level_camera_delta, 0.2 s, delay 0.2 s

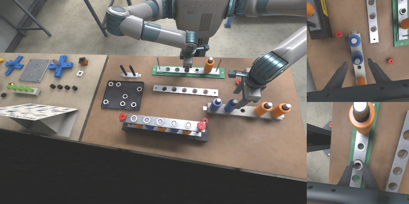R 91 790 560, 1 99 14, -16 14 -98, 31. L 294 686 278, -1 100 1, 16 0 99, 68. Base. Camera 844, -15 91 39, 99 16 0

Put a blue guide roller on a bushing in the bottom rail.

R500501501500500499469 L498499500500500500500 B500500500
